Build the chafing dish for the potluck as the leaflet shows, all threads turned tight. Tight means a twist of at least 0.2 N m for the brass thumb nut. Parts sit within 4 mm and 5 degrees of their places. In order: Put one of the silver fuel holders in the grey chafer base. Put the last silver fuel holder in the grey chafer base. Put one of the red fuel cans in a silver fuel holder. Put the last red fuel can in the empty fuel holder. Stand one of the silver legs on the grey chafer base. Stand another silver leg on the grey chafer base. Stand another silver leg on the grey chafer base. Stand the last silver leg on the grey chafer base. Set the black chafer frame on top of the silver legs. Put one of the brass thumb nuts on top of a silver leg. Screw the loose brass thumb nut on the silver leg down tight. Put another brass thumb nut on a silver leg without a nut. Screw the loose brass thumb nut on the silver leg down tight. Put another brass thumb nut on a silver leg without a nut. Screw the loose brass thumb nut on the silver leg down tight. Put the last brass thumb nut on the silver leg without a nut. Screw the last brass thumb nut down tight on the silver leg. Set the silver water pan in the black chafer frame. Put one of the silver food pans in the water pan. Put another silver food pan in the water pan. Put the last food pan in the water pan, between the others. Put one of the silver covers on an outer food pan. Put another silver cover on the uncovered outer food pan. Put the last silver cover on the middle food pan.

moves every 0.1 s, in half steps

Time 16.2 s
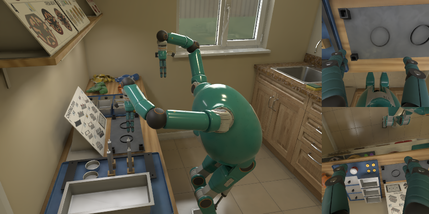C526 R499614626500600500507500400126t500425646i512574647m488574647e555581669 L455659535500600500494500600126t500575645i512426647m488426647e493620473

hold
R502494499e507490496 L500492500
R503480500e521468488 L500478500e503486503
R506462501500500503500e532444479 L503460500500500503500e507472505
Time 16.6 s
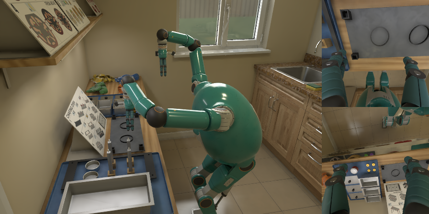C526 R500610626500600500507500400126t500425646i512574647m488574647e556578667 L455655535499600500494500600126t500575645i512426647m488426647e493618473

R504450499e537432472 L503446500e511458507
R504444499500500503500e533430471 L503440500e512450508
R503448500e528434474 L500446500501500502500e515452509
R503454500e522438482 L500454500e516452507
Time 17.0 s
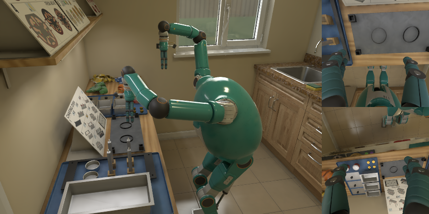C526 R501598626498600500507500400126t500425646i512574647m488574647e564563662 L455643535497600500494500600126t500575645i512426647m488426647e496608475

R500458500e512444490 L502458499e518452509
R500460500e509448495 L500462500e520452512
R498464501e505450496 L500466500e523454515
R494472499e502452496 L500476500499500498500e525458518
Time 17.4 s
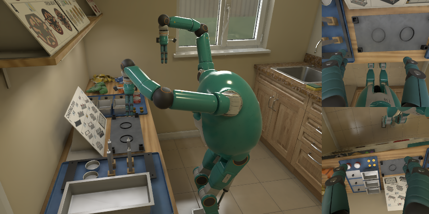C526 R501590626498600500507500400126t500425646i512574647m488574647e566551660 L455634535497600500494500600126t500575645i512426647m488426647e500597477

R490490500500500497500e496460493 L497496500499500496500e522474518
R490504500e491482495 L496514498
R492508499 L496516498500500497500
R497502500500500500500
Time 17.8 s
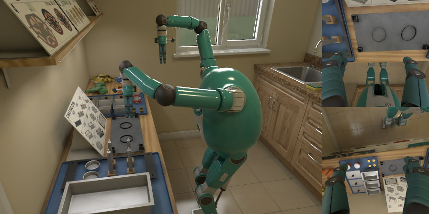C526 R499591626501600501507501400126t500425646i512574647m488574647e564546658 L455637535501600500494500600126t500575645i512426647m488426647e503595480

L501488502
hold
B500499499
B503495497
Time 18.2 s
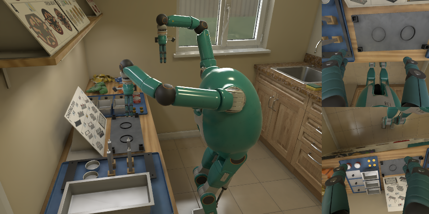C526 R499590626500600501506501400126t500425646i512574647m488574647e565546659 L455635536500600500494500600126t500575645i512426647m488426647e503594480

B507490494
B511483491
B515477488
B518473485
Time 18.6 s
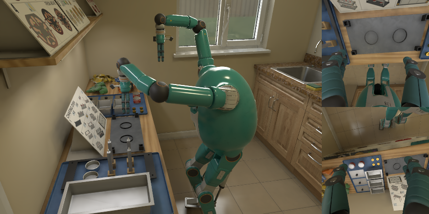C526 R496590637500600501503501400126t500425646i512574647m488574647e562546666 L448635547500600500497500600126t500575645i512426647m488426647e496594489

B520469482
B522466480
B523465480
B523465480
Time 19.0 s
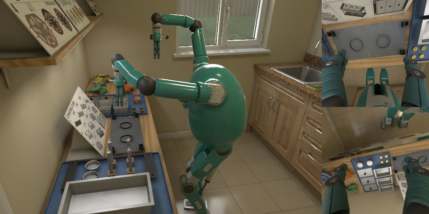C526 R490590656500600501497501400126t500425646i512574647m488574647e559546681 L437635570500600500503500600126t500575645i512426647m488426647e482594508

B522466481
B521467481
B519470483
B516475485
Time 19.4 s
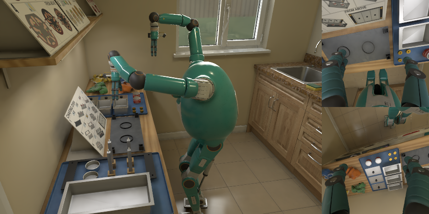C526 R486590675500600500492500400126t500425646i512574647m488574647e556546696 L428635592500600500508500600126t500575645i512426647m488426647e469594528

B513480488
B510485492
B506491495
hold
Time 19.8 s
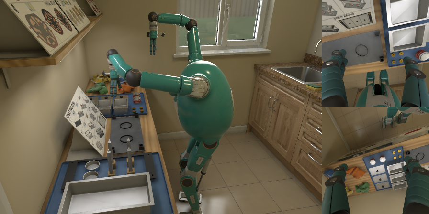C526 R484590683500600500490500401126t500425646i512574647m488574647e554546703 L425635601500600500511500599126t500575645i512426647m488426647e463594538

hold
hold
hold
hold
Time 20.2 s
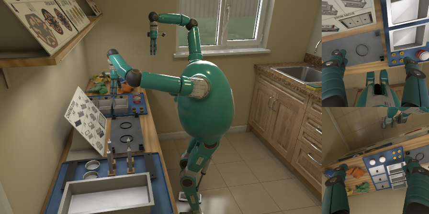C526 R485590682500600501490501401126t500425646i512574647m488574647e555546703 L426635600500600500511500599126t500575645i512426647m488426647e463594537

hold
hold
hold
L498496478500492500500t500494500i500506500m500506500
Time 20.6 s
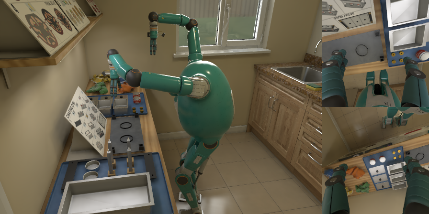C526 R485590682500600501490501401126t500425646i512574647m488574647e554546703 L425635600500600500510500599126t500575645i512426647m488426647e463594538

L494492455500484500500t500488500i500512500m500512500e507486461
L493486431500476500500t500488500i500512500m500512500e513476440
L491480414500470500500t500490500i500511500m500511500e515478433
L490480400500464500500t500493500i500509500m500509500
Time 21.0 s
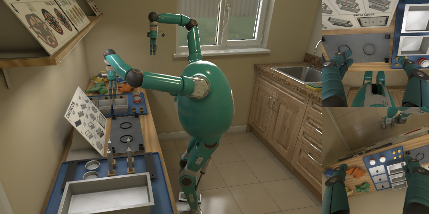C526 R485590682500600501490501401126t500425646i512574647m488574647e554546703 L424632584500600500490500600104t500561646i512440647m488440647e466591526

R500500500 L489480395500462500500t500495500i500504500m500504500
L489482392500460500500t500495500i500504500m500504500
L489482392499462498500t500502500i500503500m500503500
L488482391499462498500t500491501i500512500m500512500
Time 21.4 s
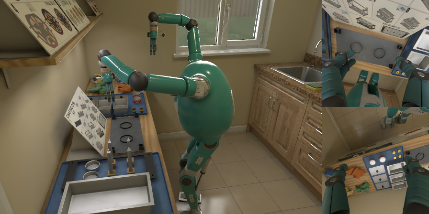C526 R484590682500600501490501401126t500425646i512574647m488574647e554546703 L421628560500600500462500592095t500558646i512446647m488446647e471589510

L489482392500460500500t500498500i500501500m500501500
L489484392498460501500t500488500i500508500m500508500
L488486391497462500500t500502499i500495500m500495500
L488488391499462498500
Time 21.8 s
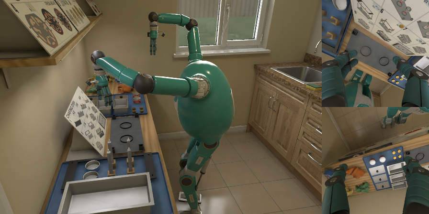C526 R485590682500600501490501401126t500425646i512574647m488574647e555546703 L419625536500600500436500577084t500551646i512450647m488450647e478588498

L489490392500460500500
L491492391498460501500
L490494390498460501500
L488498391499460498500
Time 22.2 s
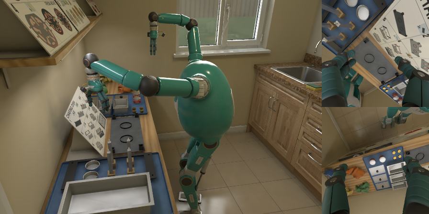C526 R485590682500600501490501401126t500425646i512574647m488574647e555546703 L416623512500600500416499554092t500555646i512446647m488446647e484588491

L489502392499462498500
L489510392498462501500
L489522395498462501500
L491542404500466500500
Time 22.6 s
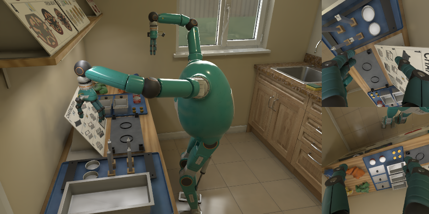C526 R485590682500600501490501401126t500425646i512574647m488574647e555546703 L414626489500600501404500528092t500555646i512446647m488446647e486589489

L491562417500470500500
L492582434497476500500
L495594453497482500500e507532486
L498602473498490501500
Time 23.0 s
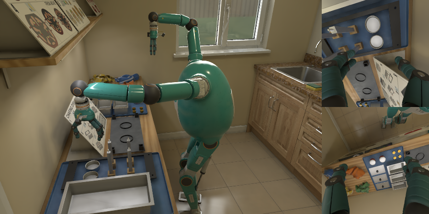C526 R484590682500600501490501401126t500425646i512574647m488574647e554546703 L412645476500600500401500512092t500555646i512446647m488446647e485596487

L500602487
L499596496
L499586498
L501574502
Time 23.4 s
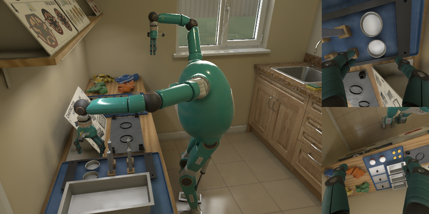C526 R484590682500600501490501401126t500425646i512574647m488574647e555546703 L412665475500600500401500511092t500555646i512446647m488446647e487604484

L501560502
L500544500
L500532500
L500518500
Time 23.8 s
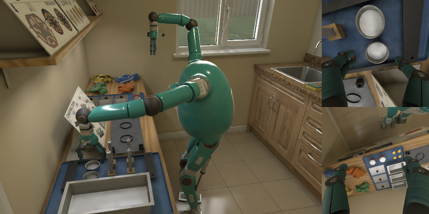C526 R484590682500600501490501401126t500425646i512574647m488574647e555546703 L412674475500600500401500511092t500555646i512446647m488446647e487609484

hold
hold
hold
L496514501
L493528504
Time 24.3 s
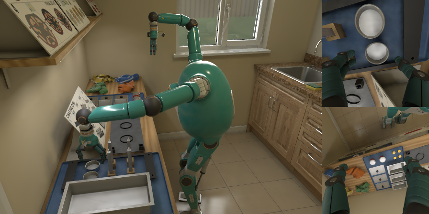C526 R485590682500600501490501401126t500425646i512574647m488574647e555546703 L412675475500600500401500511092t500555646i512446647m488446647e486610484

L493536504
L495534504
L498528501
L500520500
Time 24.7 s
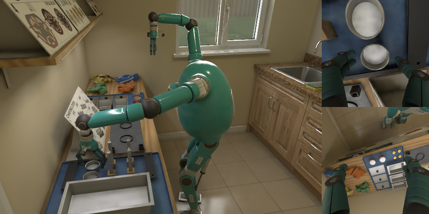C526 R484590682500600501490501401126t500425646i512574647m488574647e554546703 L411683476500600500401500511092t500555646i512446647m488446647e485614486

L500510500
hold
hold
Lt500493500i500503500m500503500
Lt500485500i500511500m500511500
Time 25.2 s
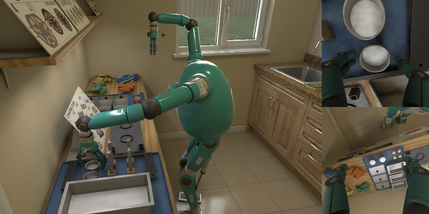C526 R485590682500600501490501401126t500425646i512574647m488574647e555546703 L411684476500600500401500511091t500554646i512446647m488446647e484614486

Lt500487500
Li500511500m500511500
Li500511500m500511500
Lt500498500i500505500m500505500
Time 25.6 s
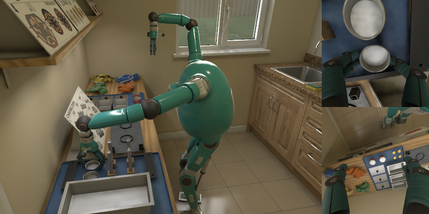C526 R484590682500600501490501401126t500425646i512574647m488574647e554546703 L411684476500600500401500511066t500542646i512459647m488459647e485614486

Lt500497500i500505500m500505500
Lt500501499i500504499m500504499
Lt500495499i500508499m500508499
Lt500490498i500511498m500511498
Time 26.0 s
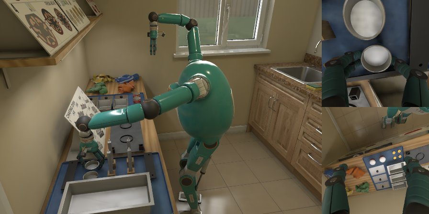C526 R484590682500600501490501401126t500425646i512574647m488574647e554546703 L411684476500600500401500511063t500543645i512463647m488463647e485614486

L500498500t500487499
L500482500t500485499i500511499m500511499
L500462500
L500440500
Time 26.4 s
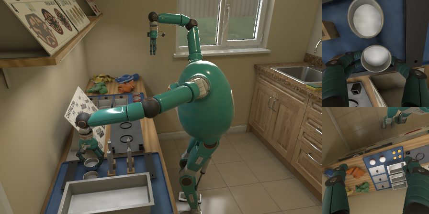C526 R484590682500600501490501401126t500425646i512574647m488574647e555546703 L411678476500600500401500511061t500542646i512463647m488463647e485612485

L500424500t500486498
L500406500
L501398504
L502394512
